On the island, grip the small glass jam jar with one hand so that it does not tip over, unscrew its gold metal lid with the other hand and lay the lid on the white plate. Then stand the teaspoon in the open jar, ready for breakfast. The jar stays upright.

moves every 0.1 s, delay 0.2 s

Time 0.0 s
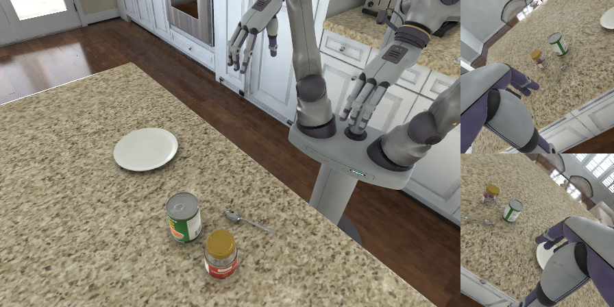C544 R518593433500600500426500432106t516488636i528615637m506616638r482616634 L578600393499600500574500567106t517512636i528385637m505384638r482384634

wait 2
Rr501490502
Rr504459498
Rr506431479
Rr505432459
Rr503459464
Rr501483474
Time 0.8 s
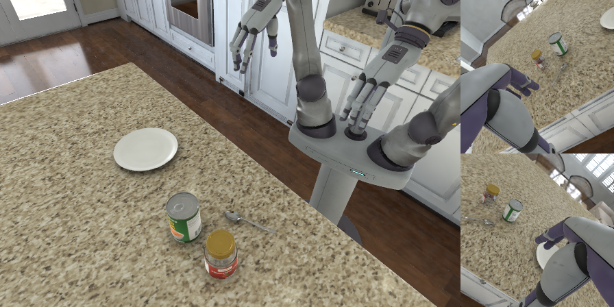C544 R518593433500600500426500432106t516488636i528615637m506616638r486574632 L578600393499600500574500567106t517512636i528385637m505384638r482384634

Rr500495488
Rr500497493
L496503495502499502500
L489507487505498505500
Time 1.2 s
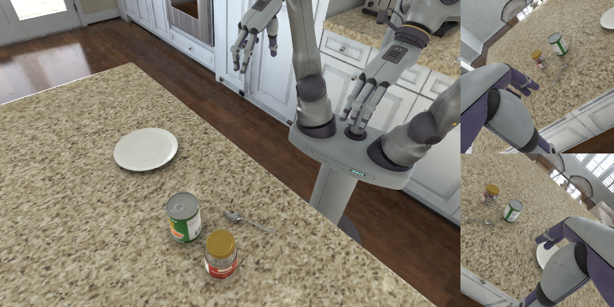C544 R518593433500600500426500432106t516488636i528615637m505616638r489532592 L578600394499600500574500567106t517512636i528385637m506384638r482384634

Rr500500499 L479513477508496509500
L471519467511494513500
L467522462513492516500
L466524460514492518500
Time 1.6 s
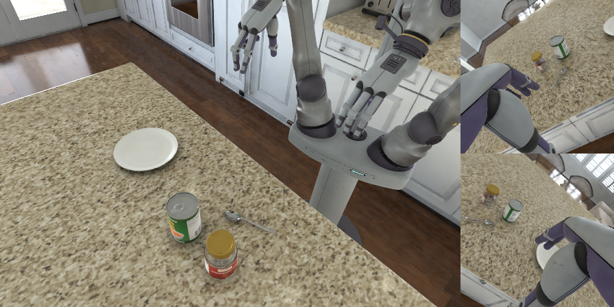C544 R518593433500600500426500432106t516488636i528615637m505616638r489530589 L573603388492599507572501570106t517512636i528385637m505384638r482384634

L466525460513491518500
L468525460512490518500
L468526461511490519500
L468526462511489519500
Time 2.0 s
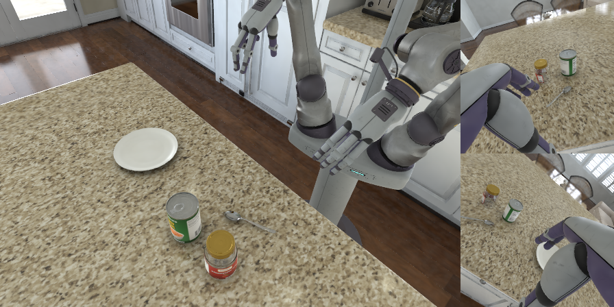C544 R518593433500600500426500432106t516488636i528615637m505616638r489530588 L558613372466591523563503578106t517512636i528385637m505384638r482384634

L468527464511489518500
L469527464510488518500
L473524468508488517500
L478521474507490515500
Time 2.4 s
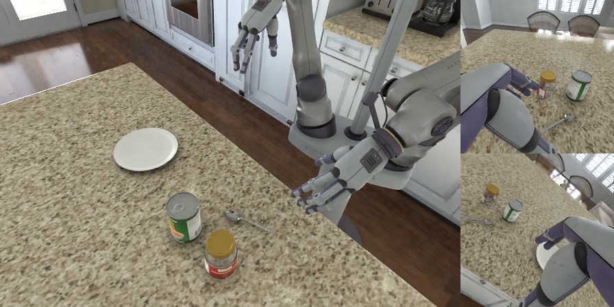C544 R518593433500600500426500432106t516488636i528615637m505616638r489530588 L543624355439574530549505587106t517512636i528385637m505384638r482384634

L481519477505491513500
L479521475506489513500
L476524472507486515500
L475526472506485516500
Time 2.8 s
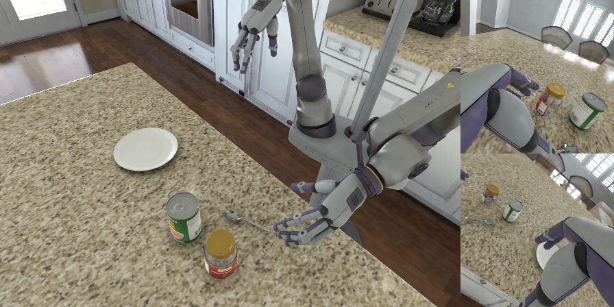C544 R518593433500600500426500432106t516488636i528615637m505616638r489530588 L532632343421555526534505594106t517512636i528385637m505384638r482384634

L476526475505485515500
L480521481505487513500
L486515487503491510500
L492509493501495506500
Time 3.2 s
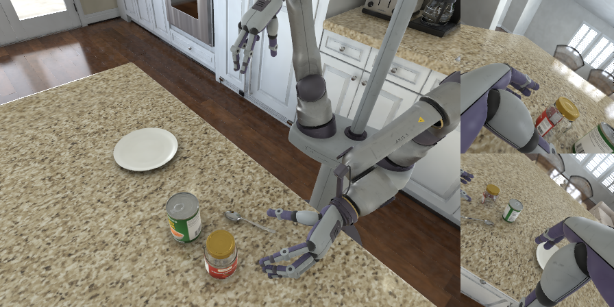C544 R518593433500600500426500432106t516488636i528615637m505616638r489530588 L522642330407534512513502599106t517512636i528385637m505384638r482384634

hold
L500500500500499500500
L500500500
hold
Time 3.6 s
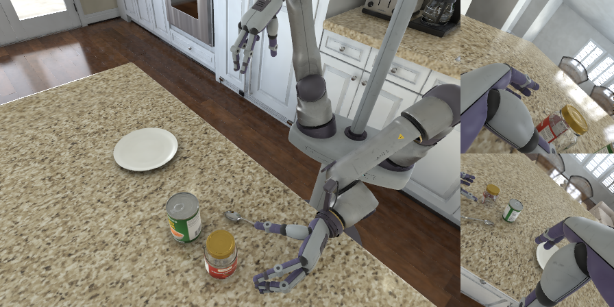C544 R518593433500600500426500432106t516488636i528615637m505616638r489530588 L518646326403524504504500600106t517512636i528385637m506384638r482384634

Lm500501500r500501500
L494503501t500494501i499506501m500506500r501506500
L486508502t500489501i499511501m500512500r501512500
L478512503t500492501i499511500m500511500r501511500
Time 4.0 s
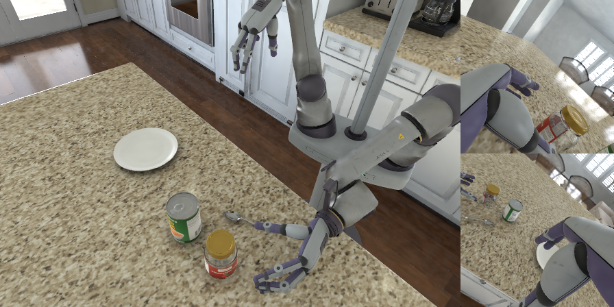C544 R518593433500600500426500432106t516488636i528615637m505616638r489530588 L518646326403524504504500600106t517512636i528385637m505384638r482384634

L472513503t500495500i500504500m500505500r500505500
L471512503t500499500i500499500r500502500
L473509502t500494501i500502501m500501500r500505500
L477507502t500498500i500503500m500503500r500503500
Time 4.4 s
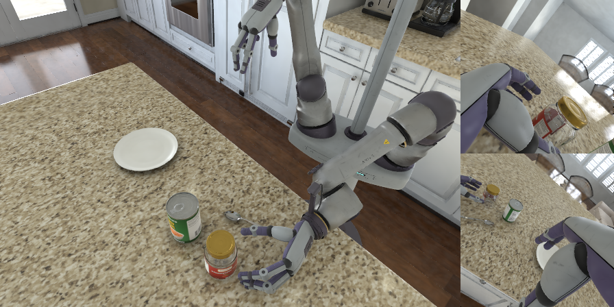C544 R518593433500600500426500432106t516488636i528615637m505616638r489530588 L509650327403524504504500600090t517502637i527397638m506396638r483396634

L480505502t500497500m500505500r500505500
L488502501i500502499m500505500
Lt500497500i500503500
L500500500i500504500m500502500
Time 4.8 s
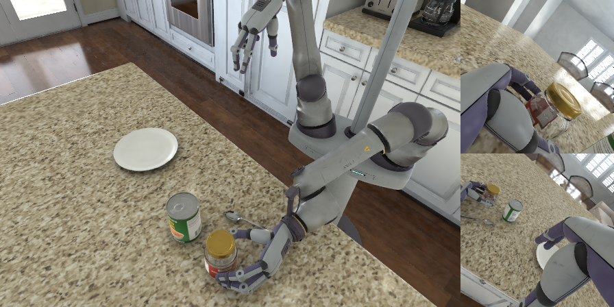C544 R518593433500600500426500432106t516488636i528615637m506616638r489530588 L498654327403524504504500600084t517499637i527398638m505398638r484399634

L500500500i500502500r500504500
Lt500493500i500504500m500503500r500505500
Lt500497500i500504500m500505500
Lt500498500i500504500m500505500r500505500
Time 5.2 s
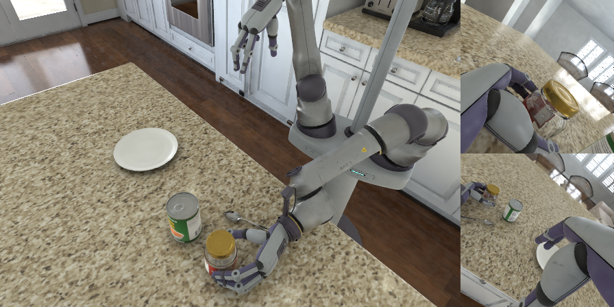C544 R518593433500600500426500432106t516488636i528615637m506616638r489530588 L497654328403524504504500600077t517496637i527402638m506402638r484404634

Lt500498500i500504500m500505500r500505500
Li500504500m500505500r500505500
Lt500497500i500504500m500505500r500500499
Lt500502500i500505500m500500499r500499500
Lt499500500i500501500m500501500r500501500
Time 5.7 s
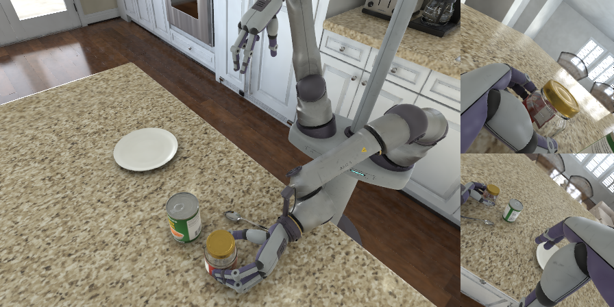C544 R518593433500600500426500432106t516488636i528615637m505616638r489530588 L497654327403524504504500600067t517492637i526408638m505409638r485410634

Lt500492500i500503500m500503500r500501500
Lt500484499i500507499m500505499r500502500
Lt501480498i499509499m500506499r500503500
Lt501482499
Lt501481498i499511499m500508499
Lr500503500
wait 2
L501489502
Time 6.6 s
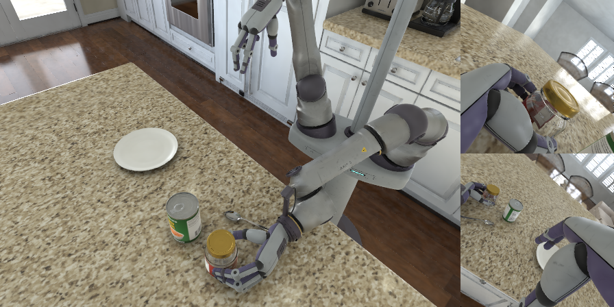C544 R518593433500600500426500432106t516488636i528615637m506616638r489530588 L497654328403524504504500600064t517491637i526410638m505410638r485411634

L504479506
L513474520500499500500
R500500499500501500500t500503501i500498501m500497500 L521479534501498500500
R499503494501504500500t500508501i499492501m500492500 L524483545500497500500
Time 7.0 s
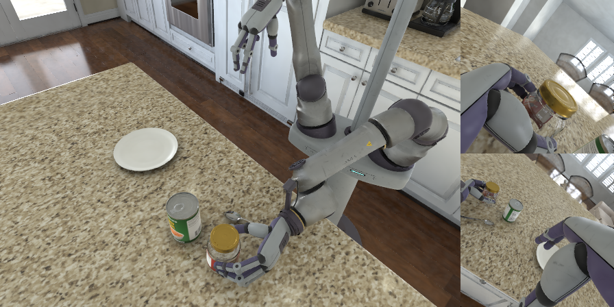C544 R518593433500600500426500432106t516488636i528615637m505616638r489530588 L499648330403524503503500600064t517491637i526411638m506410638r485411634

R496507485502508499500t500511501i499489501m500488500 L523490550500497500500
R494510476502513498500t500512500i499489500m500488500 L518497555500497500500i500507500r500503499
R492514468503518498500t500502500i500501500m500499500 L513503557500496500500
R491519463503522498500t500512501i500496500m500494500r500499497 L506508558500495500500
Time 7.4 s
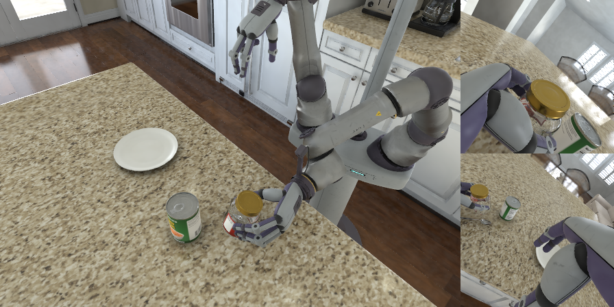C544 R517595429502600502421503439092t517497637i527605639m506606638r489530588 L508642349403524499498500600061t517490637i526413638m506411638r485411634

R491521460503524499500t500503500i500498499m500497500r500501500 L502511555500494500500
R492523459502524500500i500498499r500500501 L499513545500495500500
R492525459502525501500i500498499 L499513534500496500500
R492526461501525502500t500508500i500496501m500494500r500499498 L498514521
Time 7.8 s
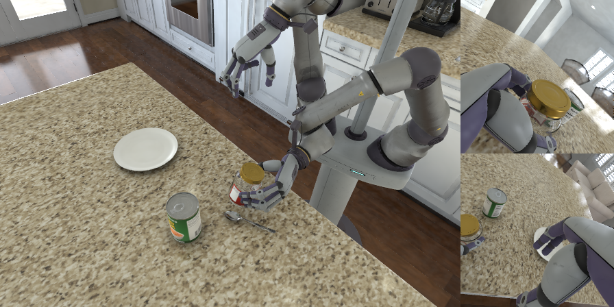C544 R514603413506600505405507469079t517506637i527601638m506600638r489531587 L510646373403524490490500600061t517490637i526413638m505411638r485412633

R493527462500525502500t500499500i500498500m500499500r500501500 L499515511500499500500
R495529463500524503500m500501500r500501500 L500515505
R495529465499523503500 L500512502
R496527469498521504500 L500512501
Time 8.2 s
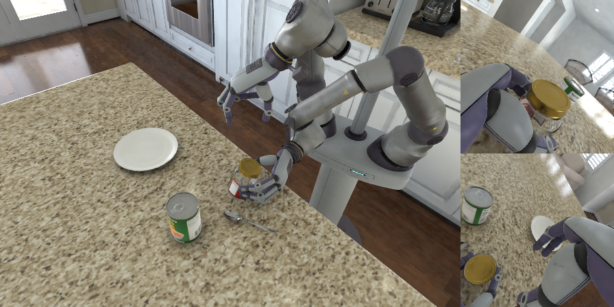C544 R511615396506600504400506507075t517507637i527599638m505597638r489531587 L509652381404524487487501599061t517490637i526412638m506411638r485412633

R497525474498519504500
R498518482499514503500 Lt496483499
R498513488499509502500
R500506494 Lt494483498
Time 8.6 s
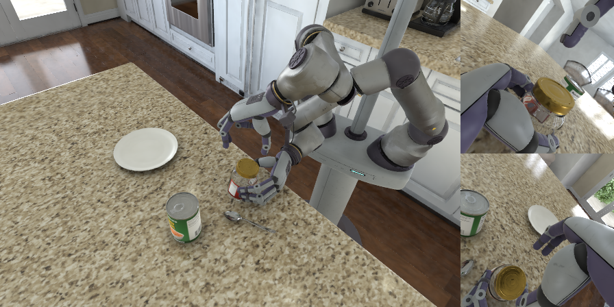C544 R509626383502600501407501536080t517503637i527599638m506600638r489531588 L509653381404523487487501599061t521489637i526412638m505411638r485412633

hold
R500500500
R500500500500500500500 Lt493483498m500508498r500503500
R500500500 L502508501t495487499i500506499m500506499r500502500
Lt498496500i500502500m500502500r500501500
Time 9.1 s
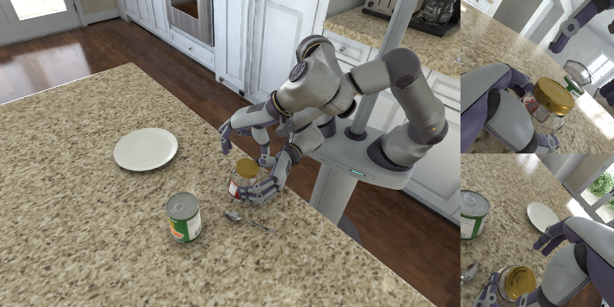C544 R509629381500600500409500541080t517503637i527599638m506600638r489531588 L509653381404523487487501599061t520489637i526412638m505411638r485412633

Lt500501500i500499500m500499500r500499500
Lt500501500i500499500m500499500r500499500
Lt499501500i500498500m500498500r500498500
Lt499501500i500498500m500498500r500497500
Lt499504500i501493500m500494500r499493500
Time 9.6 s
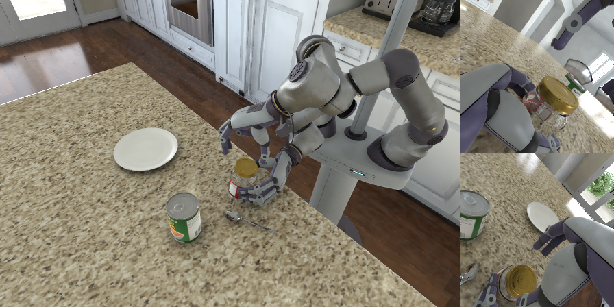C544 R509629381500600500409500541080t517503637i527599638m506600638r489531588 L509654381404524487487501599065t521492637i526410638m505409638r485410633

Lt497504500
Li500496500
Lt497499500
hold
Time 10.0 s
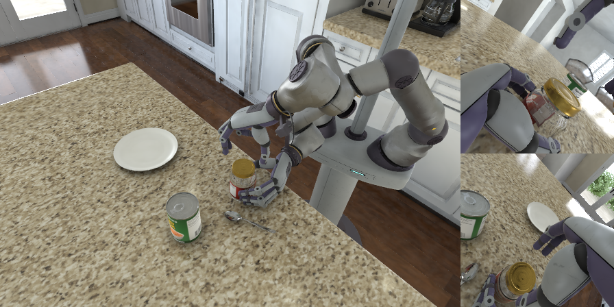C544 R509629381500600500409500541080t517503637i527599638m505600638r489531588 L510655381404524487487500599074t520495637i527404638m505404638r484404633

L498498501
L496497502t499498500i500502500m500503500r500504501
Lt500496500i500504500m500505500r501506501
Lt500496500
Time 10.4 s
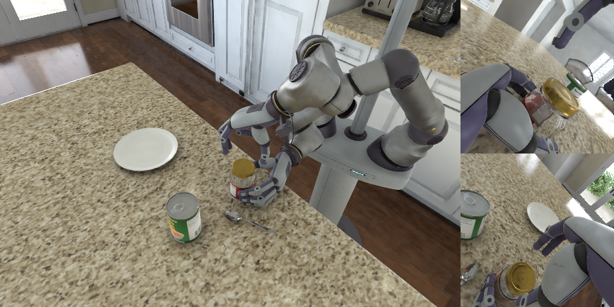C544 R509629381500600500409500541080t517503637i527599638m505600638r489531588 L509654381404524487487500599075t517494637i527403638m505403638r484403633

Lt500496500i500504500m500505500r500505500
L499500500t500496500i500504500m500505500r500500499
Lt500501500i500504500m500506500
L500500500i500504500m500501500r500499500
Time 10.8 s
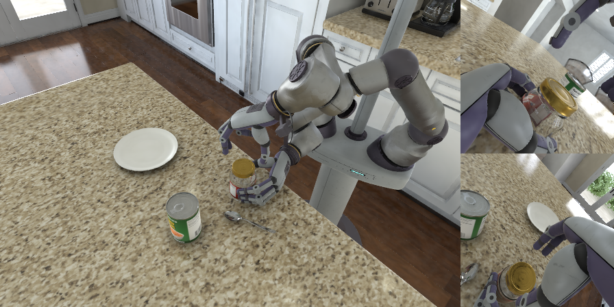C544 R509629381500600500409500541080t517503637i527599638m505600638r489531588 L508654382404524487487500599066t517491637i526408638m506409638r485408634

Li500505500
Li500501500m500499499
Lt500488500i500505500m500505499r500502500
Lt501476498i499511498m500509498r500503500
Lt502467495i499517497m500511498r500504500
Lt502469495r500505500
Lt502468494i499517497m500512497
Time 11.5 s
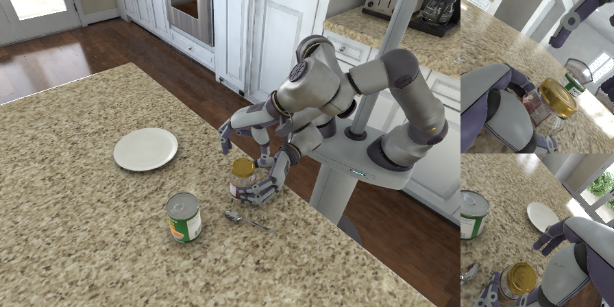C544 R509629381500600500409500541080t517503637i527599638m506600638r489531588 L508654382404524487487500599061t517490637i526413638m505411638r485409634

hold
Li499517497
hold
R500501500t500502500i500497500m500497500
R500509501t500503500m500498500r500499500
R500517502t500510500i500494500m500494499r500499496
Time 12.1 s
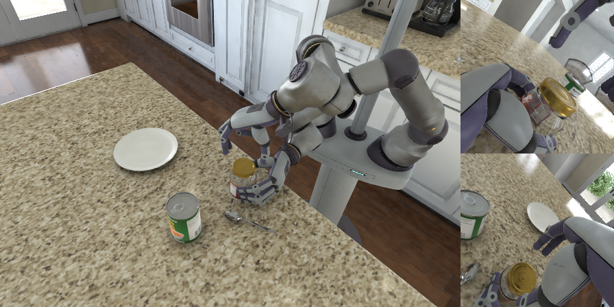C544 R509629381500600500409500541080t517503637i527599638m506600638r489531588 L508654382404524487487500599060t517489637i526414638m505412638r485410634

R500521502t500503500i500497500m500497500r500500501
R500522502t500505500i500496500m500496500r500499500
R499520501t501513499i499491500m500491499r500499497
R499515500t500503500i500495500m500496500r500500501
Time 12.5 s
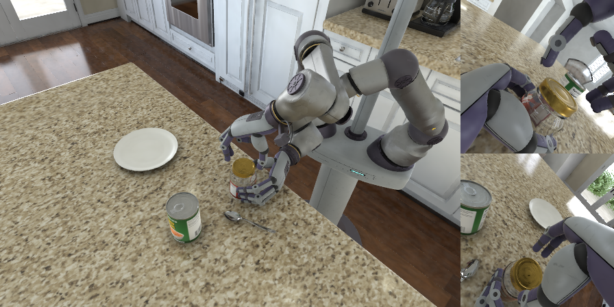C544 R509636382500600500409500541068t517510637i526594638m505595638r489531587 L508654382404524487487500599060t517489637i526414638m506412638r485410634

R500508500t500503500i500495500m500495500
Rt500503500m500499500r500501503
Rt500516498i499492499m500493499r500500497
Rt501527495i499487498m500488497r500498495
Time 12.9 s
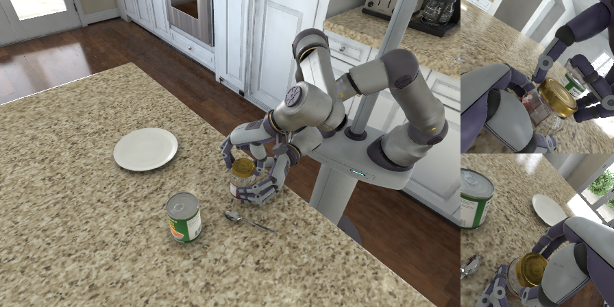C544 R509642382501600500409501541057t517515637i526588638m506589638r489530588 L508654382404524487487500599060t517489637i526414638m505412637r485410634

Rt502530494i499485498m500486497r500499495 Lt501468495m500511498r500505499
R500500500t502531493i499483498m500484496r500499495
Rr500499495
R500500500500499500500r500499495
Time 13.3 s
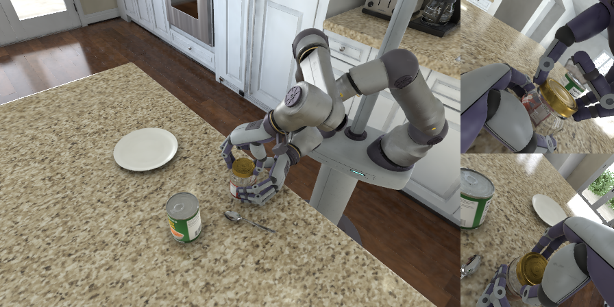C544 R509642382501600500409501541053t517518637i526586638m506587637r489529583 L508654382404524487487500599060t517489637i526414638m505413638r485410634

R500500500500494501500r500499495
R500500500500487501500r500499495
R500500500500480500500r500499495
R499500500500473500500t498531492r500500495
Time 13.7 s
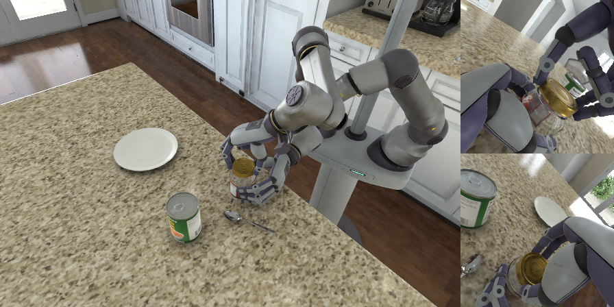C544 R509642382500600500406500535053t519517637i526586638m505586637r489528577 L508654382404524487487500599060t517489637i526414638m506413638r485410634

R499500499500466500500t494531492i499483497
R499500499500460500500t489531492m500488497 Lt497468495
R499501499500454500500
R499501500500450500500t488531492r500500499
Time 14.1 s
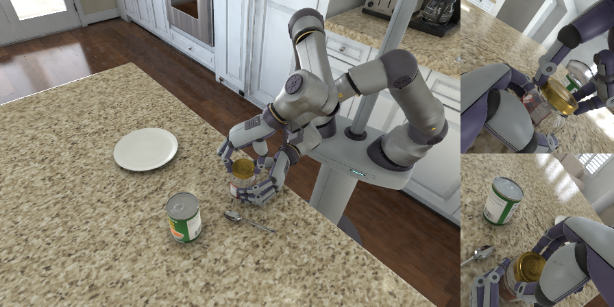C544 R509641382500600500400500494052t527517637i526586638m505584637r489528571 L508654381404524486485500599059t520489637i526414638m505413638r485411633

R500501500500451499500i499485497
R499501501500455499500t500532493m500486496
R499501501500460500500
R498502501500464499500
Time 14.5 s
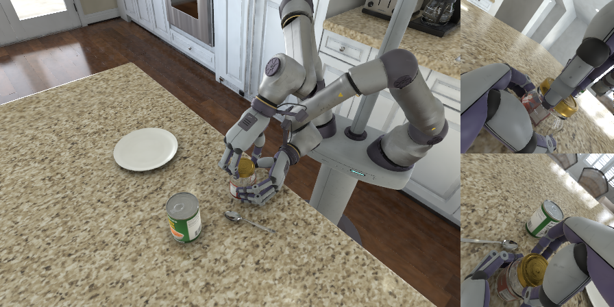C544 R510641382500600501428501431052t514517636i526585638m505586638r489528570 L508654382404524487486500599059t517489637i526414638m505413638r485410633

R499502501500467499500
R499502501500467499500t503532493i499486498
R499502500500467499500
R500502499501466499500
